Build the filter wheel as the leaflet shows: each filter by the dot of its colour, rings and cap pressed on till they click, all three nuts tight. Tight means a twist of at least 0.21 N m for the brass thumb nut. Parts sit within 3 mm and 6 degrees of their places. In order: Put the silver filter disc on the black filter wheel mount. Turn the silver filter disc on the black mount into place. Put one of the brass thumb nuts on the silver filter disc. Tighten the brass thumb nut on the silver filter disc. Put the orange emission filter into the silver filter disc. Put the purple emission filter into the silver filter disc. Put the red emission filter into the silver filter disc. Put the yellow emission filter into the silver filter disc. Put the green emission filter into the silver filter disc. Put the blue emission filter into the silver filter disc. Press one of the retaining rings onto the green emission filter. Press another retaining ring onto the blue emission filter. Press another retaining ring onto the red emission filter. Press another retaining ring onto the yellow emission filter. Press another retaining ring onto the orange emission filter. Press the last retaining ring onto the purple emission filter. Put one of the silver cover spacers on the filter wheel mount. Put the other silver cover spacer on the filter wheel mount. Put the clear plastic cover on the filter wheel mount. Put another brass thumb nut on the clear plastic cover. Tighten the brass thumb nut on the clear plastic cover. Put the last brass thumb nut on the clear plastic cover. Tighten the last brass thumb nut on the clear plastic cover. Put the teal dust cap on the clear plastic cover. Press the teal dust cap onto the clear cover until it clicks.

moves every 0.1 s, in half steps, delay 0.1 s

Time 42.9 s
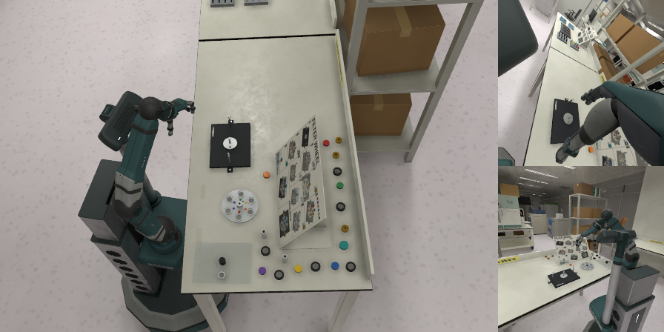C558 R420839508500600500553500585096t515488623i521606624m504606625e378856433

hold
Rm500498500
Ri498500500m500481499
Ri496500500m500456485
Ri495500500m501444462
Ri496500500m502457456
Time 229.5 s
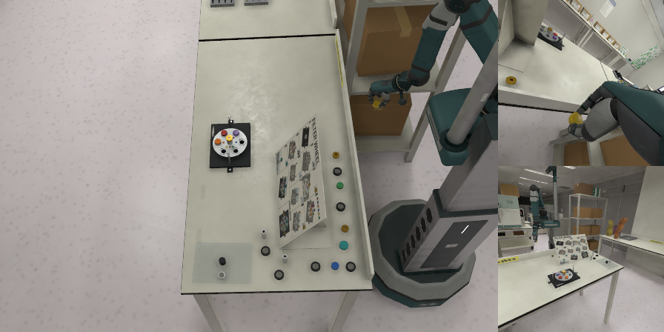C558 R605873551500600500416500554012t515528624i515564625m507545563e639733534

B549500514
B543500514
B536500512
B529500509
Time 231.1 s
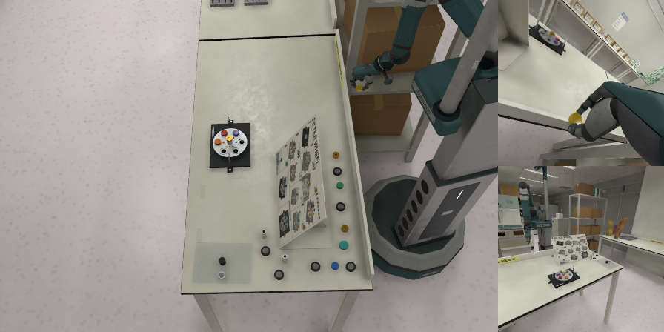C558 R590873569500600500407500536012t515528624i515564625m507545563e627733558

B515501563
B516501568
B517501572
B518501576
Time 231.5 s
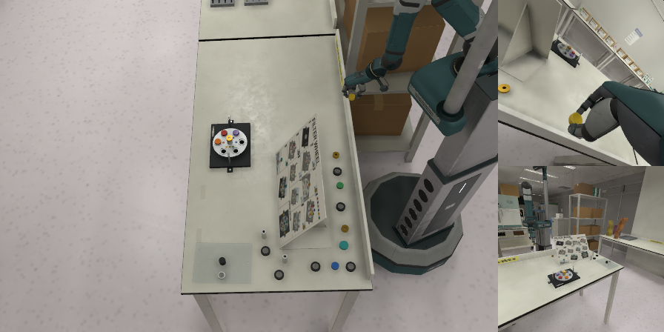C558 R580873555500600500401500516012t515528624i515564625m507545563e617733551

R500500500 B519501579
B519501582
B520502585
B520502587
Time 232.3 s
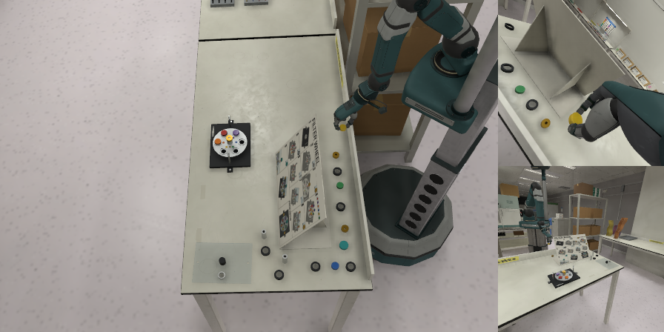C558 R570873518500600500404500471012t515528624i515564625m507545563e605733533

B520502583
B519502581
B518502578
B517502575
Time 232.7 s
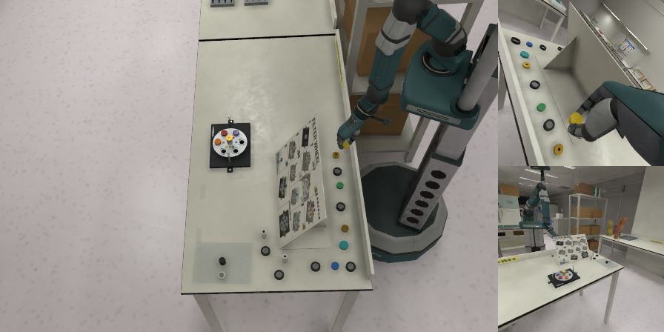C558 R571873498500600500415500448012t515528624i515564625m507545563e602733521

B517502571
B516501566
B514501561
B513501556
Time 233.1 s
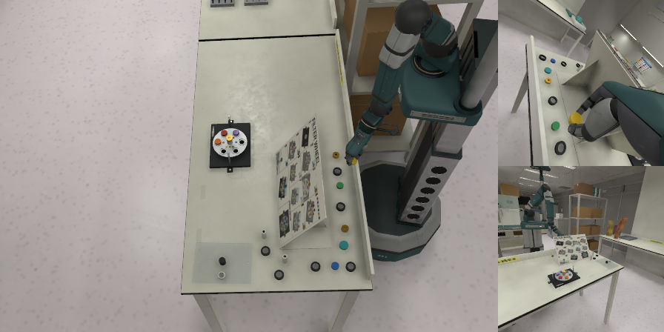C558 R577873480500600500429500430012t515528624i515564625m507545563e602733508

B512501551
B510501544
B508501537
B507501530
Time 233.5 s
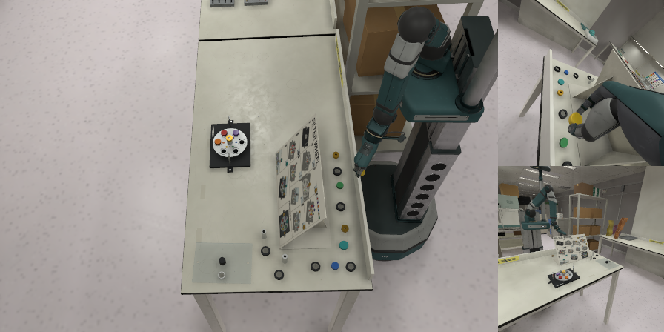C558 R583873469500600500440500420012t515528624i515564625m507545563e603733501

B506501524
R498500501 B504501517
B502501509
hold
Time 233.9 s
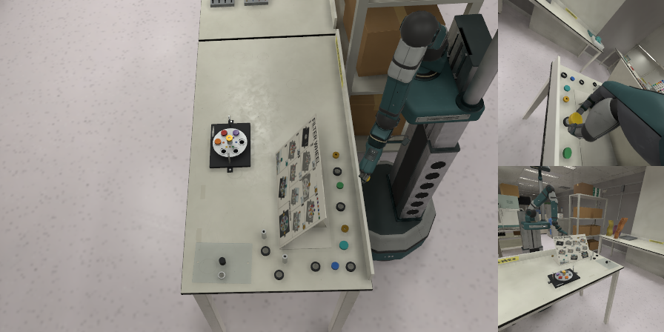C558 R585873465500600500444500417012t515528624i515564625m507545563e603733499

R501498502
hold
hold
hold
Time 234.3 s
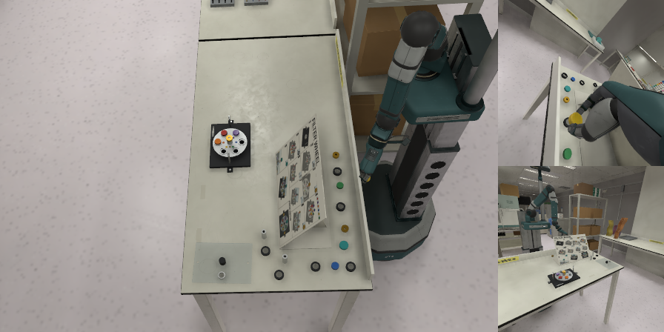C558 R586873465500600500445500417012t515528624i515564625m507545563e604733499

R473466505500508500500 B500500500
R446432509498514501500
R430416513498518501500
R426420515498518501500
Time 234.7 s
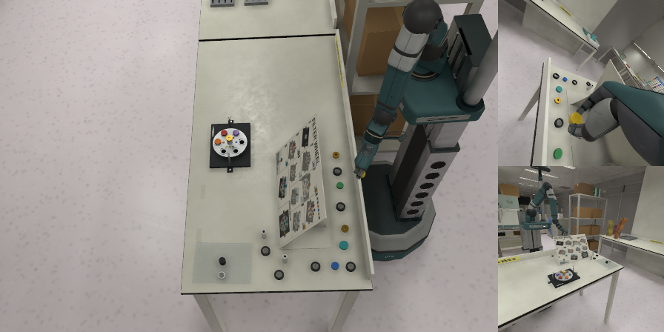C558 R579864466499600499439499420012t515528624i515564625m507545563e605727506

R421422513499518503500
R418424513499518503500
R417426515498518501500
R416428521498518501500
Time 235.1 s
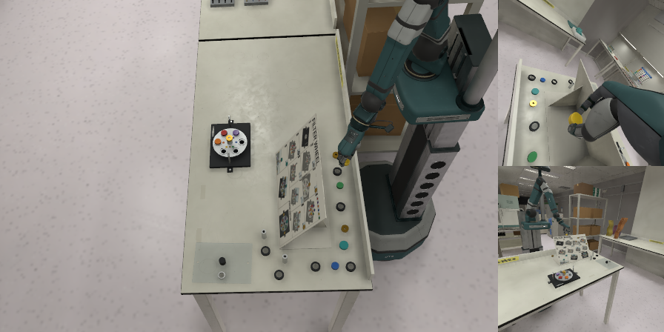C558 R563848469498600498429497429012t515528624i515564625m507545563e610719520

R410434524499518503500
R407444526501520502500
R404466532500520500500
R399488541500522500500
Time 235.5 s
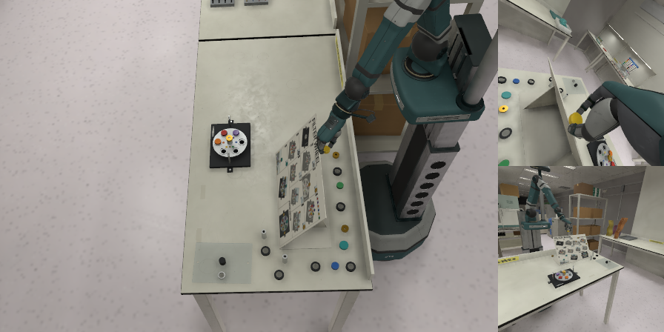C558 R542835474498600498419497441012t515528624i515564625m507545563e611716529

R401516549502522499500
R407536555502520499500
R411546558502520499500
R412546559500520500500
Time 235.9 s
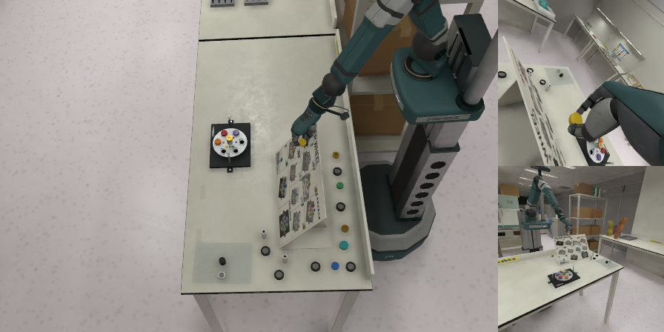C558 R525839483499600499412498453012t515528624i515564625m507545563e602719528

R414546560501518502500
R415548562501518502500
R416550559500516500500
R415552557500516500500
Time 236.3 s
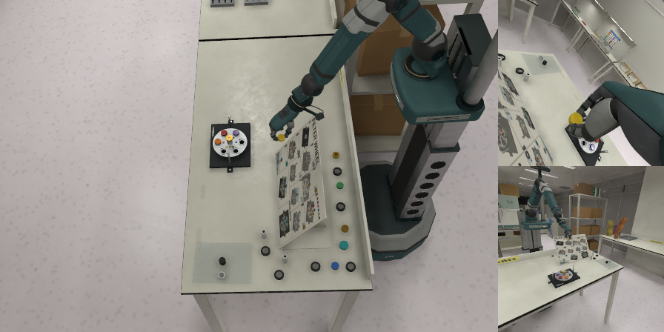C558 R508848495499600499406499465012t515528624i515564625m507545563e588727529

R415556553500514500500
R418558549501512502500
R417562545501512502500
R417566540501512502500
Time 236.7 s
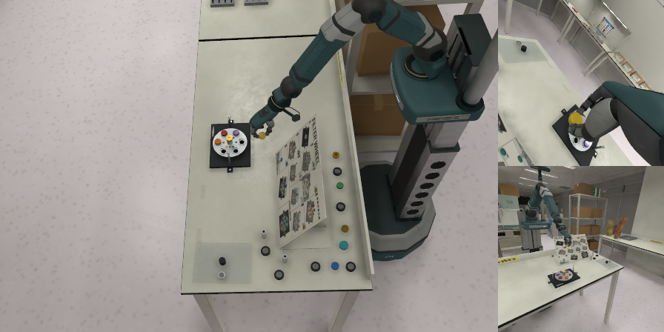C558 R490860505500600500403500475012t515528624i515564625m507545563e574738531

R419570535501510502500
R420572532501508502500
R419574528501508502500
R422576524499506503500
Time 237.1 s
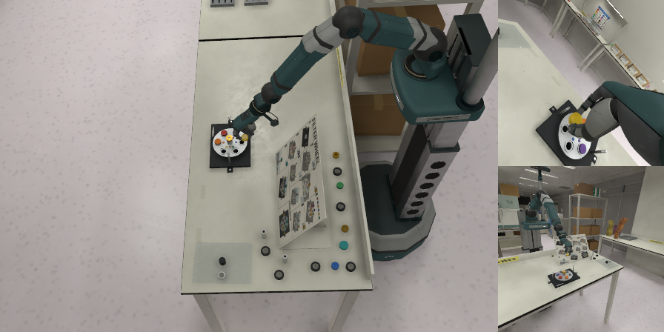C558 R473874513501600500402501481012t515528624i515564625m507545563e562755533

R423578521499506503500
R425578520501506502500
R428580519
R436578516499504503500
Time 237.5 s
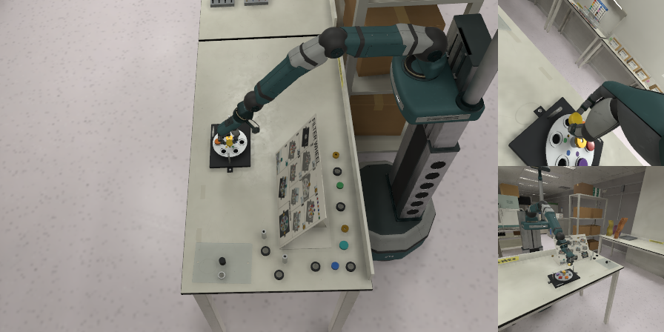C558 R457889517501600500401501486012t515528624i515564625m507545563e553777535

R462554509
hold
hold
hold
